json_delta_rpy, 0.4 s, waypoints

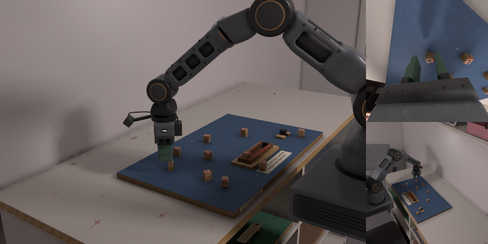R 558 166 70, 0 0 -100, 62 -79 0, 34. Base. Camera -130 997 546, 57 -75 -33, -81 -59 -3

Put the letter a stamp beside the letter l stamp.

{"arm": {"position": {"x": 3.4, "y": -3.3, "z": -22.4}, "rotation": {"roll": 0.0, "pitch": 0.0, "yaw": -0.6}}, "base": {"forward": 0.1, "left": 0.0, "turn_left": 0.0}}
